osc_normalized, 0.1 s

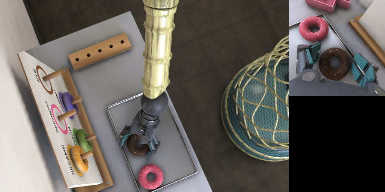R 809 59 29, 39 41 -82, 70 -71 -1, 95. Camera 843 234 1428, -8 -24 -97, -95 32 0

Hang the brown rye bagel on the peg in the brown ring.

[-0.002, 0.000, -0.003, 0.000, 0.000, 0.000, -0.45]
